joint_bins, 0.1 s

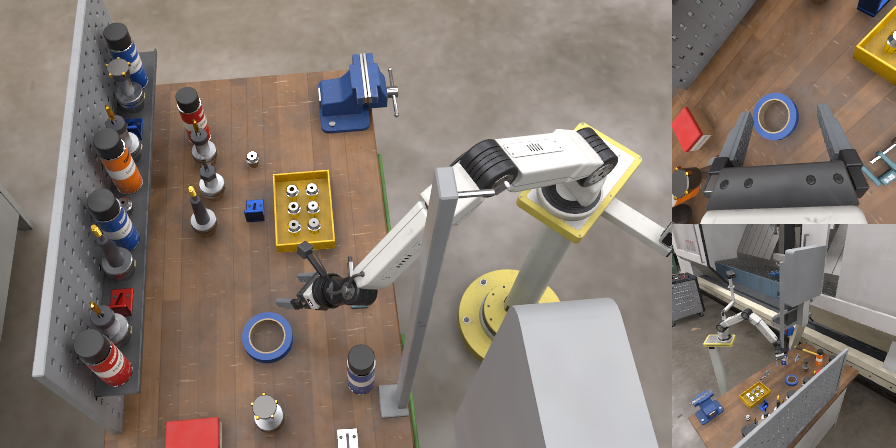R joints 20 52 85 -83 37 -43, 648 -319 172, 25 -73 -63, -96 -12 -24, 68. Camera 1013 161 1568, -34 -32 -88, -65 76 -3

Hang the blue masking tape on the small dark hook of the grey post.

132 138 123 109 119 123 255
